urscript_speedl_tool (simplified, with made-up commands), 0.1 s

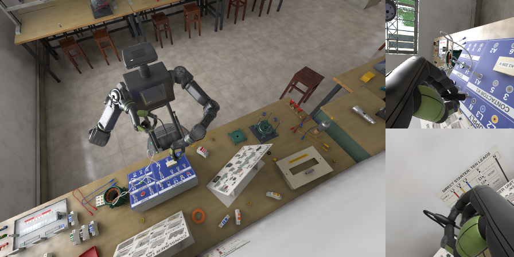R -173 615 388, 96 24 -15, -16 0 -99, 0, tips 17 36 106, 19 56 107, 6 45 63, -10 43 56, -22 42 51. L -135 969 380, -16 78 -60, 98 6 -19, 5, tips 15 -35 124, 21 -57 125, 4 -53 124, -13 -50 122, -28 -53 109. Base. Camera 2018, -4 86 51, 100 4 0

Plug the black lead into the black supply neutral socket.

right: speedl(in_tool([0.000, 0.000, 0.000, 0.00, 0.00, 0.00]), a=5)
right: rq_move(255)
right: set_thumb([0.000, 0.000, 0.000])
right: set_index([0.000, 0.000, 0.000])
right: set_middle([0.000, 0.000, 0.000])
right: set_ring([0.000, 0.000, 0.000])
right: set_little([0.000, 0.000, 0.000])
left: speedl(in_tool([0.000, 0.000, 0.000, 0.00, 0.00, 0.00]), a=5)
left: rq_move(255)
left: set_thumb([0.000, 0.000, 0.000])
left: set_index([0.000, 0.000, 0.000])
left: set_middle([0.000, 0.000, 0.000])
left: set_ring([0.000, 0.000, 0.000])
left: set_little([0.000, 0.000, 0.000])
set_base([0.000, 0.000, 0.00])
